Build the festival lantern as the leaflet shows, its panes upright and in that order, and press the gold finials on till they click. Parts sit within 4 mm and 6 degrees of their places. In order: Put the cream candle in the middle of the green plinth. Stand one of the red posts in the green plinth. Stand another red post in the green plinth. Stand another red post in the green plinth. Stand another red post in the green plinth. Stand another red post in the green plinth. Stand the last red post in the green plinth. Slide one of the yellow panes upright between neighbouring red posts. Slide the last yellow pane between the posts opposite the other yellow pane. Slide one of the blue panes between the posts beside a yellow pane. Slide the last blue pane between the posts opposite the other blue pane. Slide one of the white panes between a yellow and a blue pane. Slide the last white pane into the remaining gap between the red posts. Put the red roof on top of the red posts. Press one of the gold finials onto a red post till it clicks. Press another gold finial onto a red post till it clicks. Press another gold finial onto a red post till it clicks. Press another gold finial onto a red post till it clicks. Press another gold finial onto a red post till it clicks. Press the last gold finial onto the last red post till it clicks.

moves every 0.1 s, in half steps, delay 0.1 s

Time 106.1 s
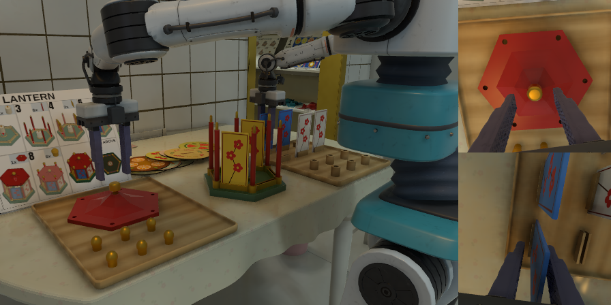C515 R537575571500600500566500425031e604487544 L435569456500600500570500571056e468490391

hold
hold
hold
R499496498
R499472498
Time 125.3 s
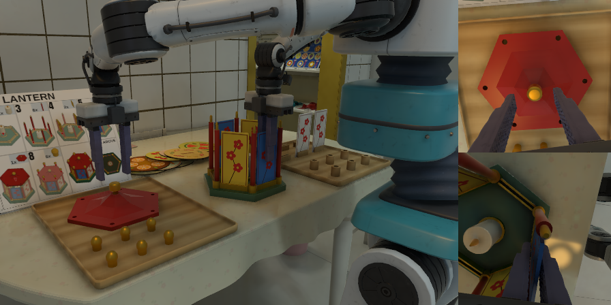C515 R528565484500600500566500425013e580471531 L435569456500600500570500571056e468490391

R498406501
R498420501
R500438500
R500454500
R501464502499500498518
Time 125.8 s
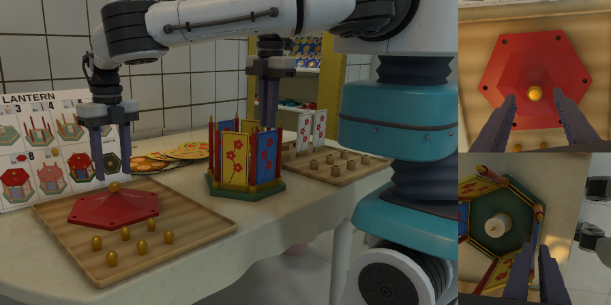C515 R528543484500600500566500425013e584460532 L435569456500600500570500571056e468490391

R507472514
R518480534e531484517
R529490560
R538498578
R544504588
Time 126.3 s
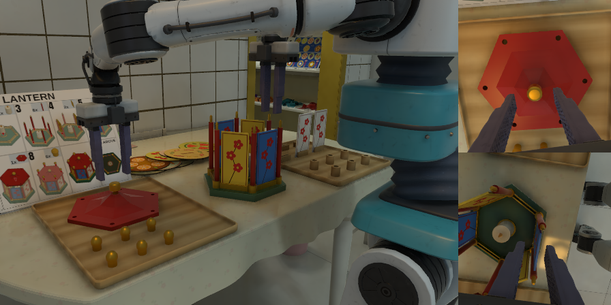C515 R532536491500600500566500425031e591456535 L435569456500600500570500571056e468490391

R546506590
R546510590
R544512590
R544512590e570508518
R544512590
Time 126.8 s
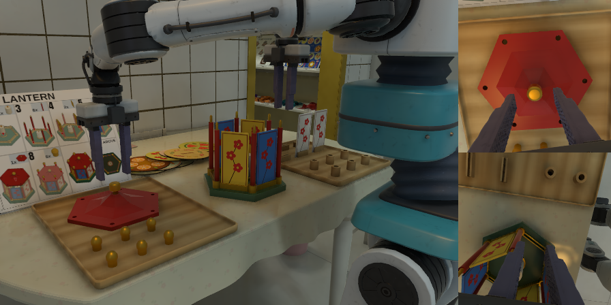C515 R544538516500600499566499425031e612460545 L435569456500600500570500571056e468490391

R546514588
R546516588
R544516590
R544514590
R544514588
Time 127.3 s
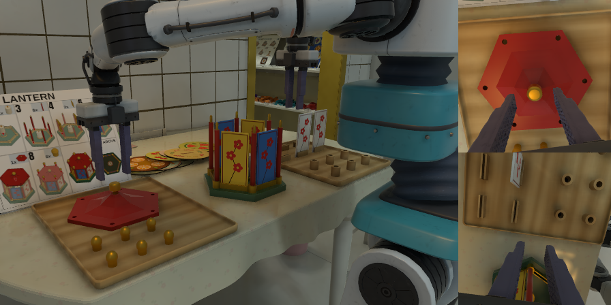C515 R556542541500600499566499425031e630465548 L435569456500600500570500571056e468490391

R544516588e542508498
R543516587
R539512580
R533510563
R522506543
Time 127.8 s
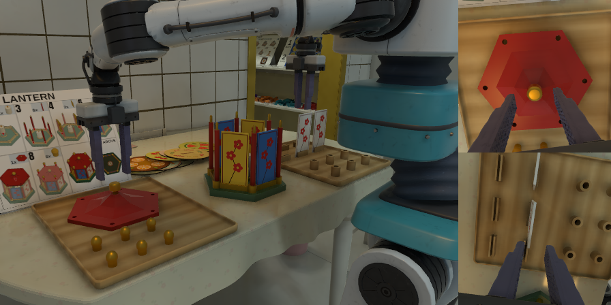C515 R568546565501600499566499425031e640468548 L435569456500600500570500571056e468490391

R510504522
hold
R500500500
hold
R500504500
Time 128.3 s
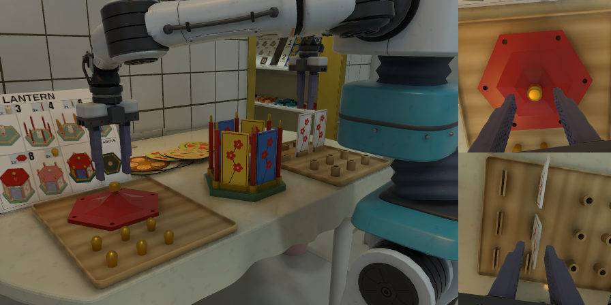C515 R571547571501600500566499425031e641469548 L435569456500600500570500571056e468490391

R499522498
R499546496
R499570498
R500586500
R500586500e486526503
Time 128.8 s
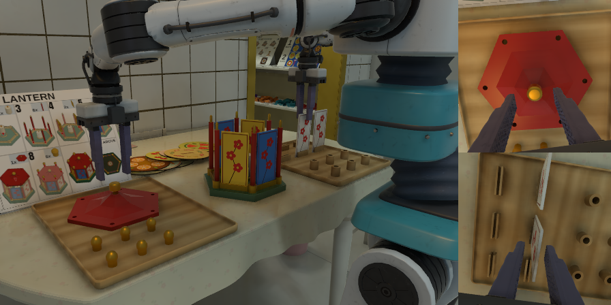C515 R571559570501600500566499425031e640473548 L435569456500600500570500571056e468490391

R500576500e488522502
R500556500e490518501
R500536500
R500518500
hold
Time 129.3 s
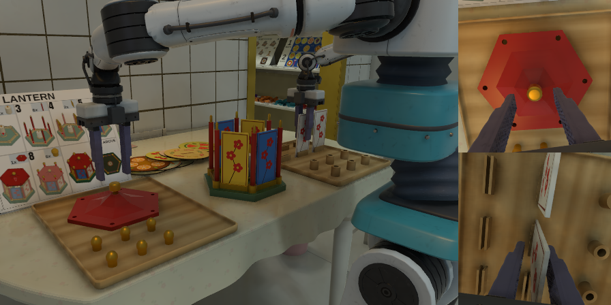C515 R571575570501600500566499425031e636479549 L435569456500600500570500571056e468490391

hold
R498498501501502502470
hold
R500500500500500500500
hold
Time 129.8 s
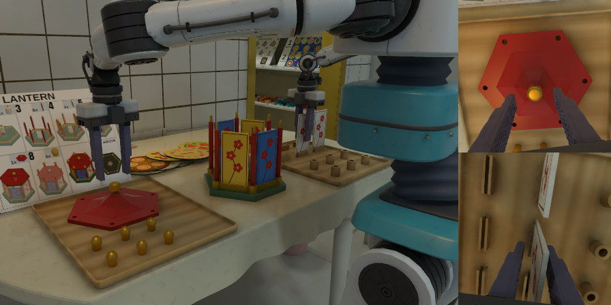C515 R570575570500600500565500424031e637479549 L435569456500600500570500571056e468490391

R500500500
hold
R500494500
R500472500
R500444500
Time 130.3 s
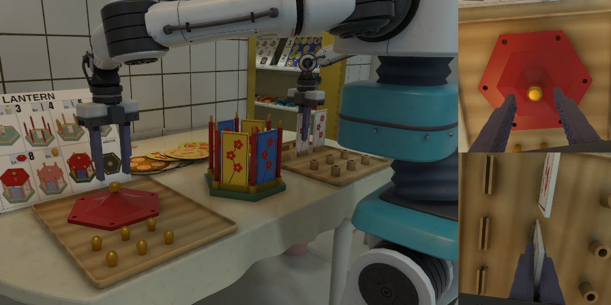C515 R570574570500600500565500424004e636479549 L435569456500600500570500571056e468490391

R502418499
R499400498
R496394495499492498500
R490396491499484498500
R481402483500480500500e492460496
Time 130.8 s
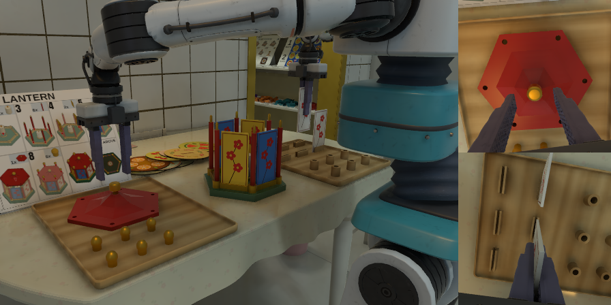C515 R570549570500600500568500427004e641471548 L435569456500600500570500571056e468490391

R470408475500478500500e480458497
R460416463499476498500
R450424454499476498500
R443436446500476500500
R436448440498476501500
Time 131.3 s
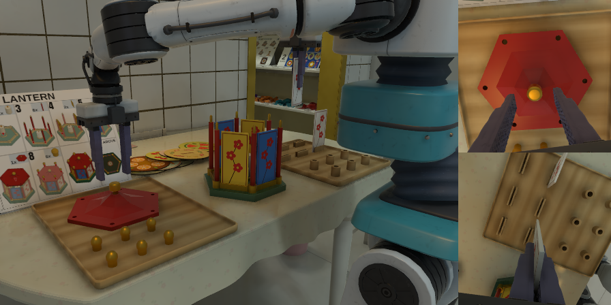C515 R560526560500600501583500444004e635461547 L435569456500600499570500571056e468490391

R431458437498478501500
R428468434500478500500
R427476432500476500500e429476485
R426482428500476500500e428478481
R425488431501476502500e424486478
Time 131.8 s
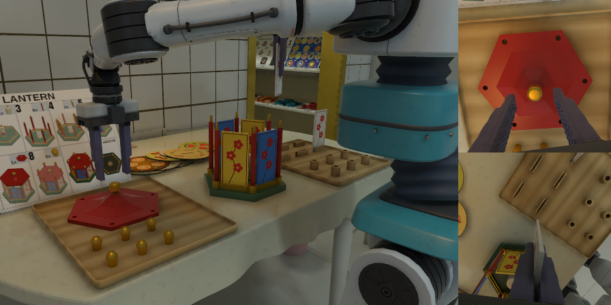C515 R540516542501600500593499464004e617454544 L435569456500600500570500571056e468490391

R424494429498476501500e425494473
R424496429498476501500e424496470
R425498431501476502500e424498465
R425500431501476502500e424500459
R424502429501476502500e424502453
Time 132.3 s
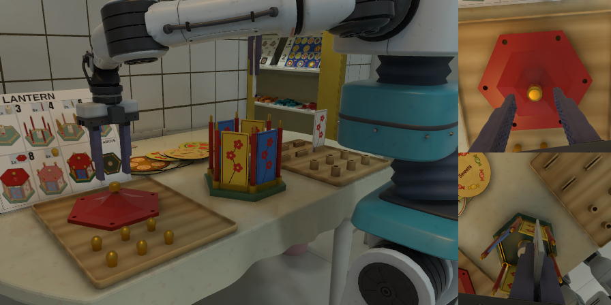C515 R520515522501600500599499486004e595452536 L435569456500600500570500571056e468489391

R424502429501476502500
R427502430499476503500
R427502432499478503500
R431500437501478502500
R446500449501478502500
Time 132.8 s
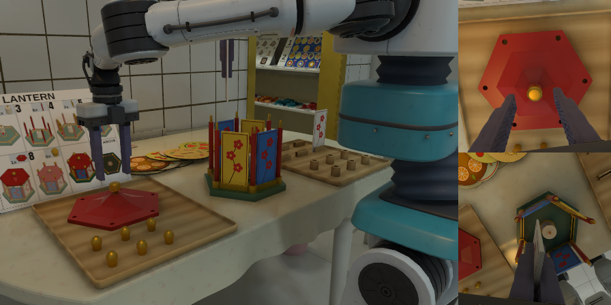C515 R500515502501600499600499509004e574454520 L435569456500600499570500571056e468490391

R463502466501482502500
R482500485
hold
hold
hold
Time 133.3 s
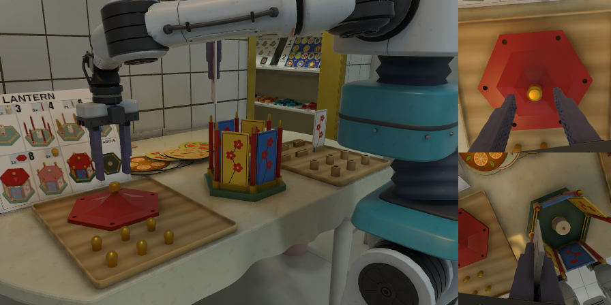C515 R493515496500600500598500519004e566456510 L435569456500600500570500571056e468490391

R498528501
R498560501
R500588500500498500500
R500602500
R500610500
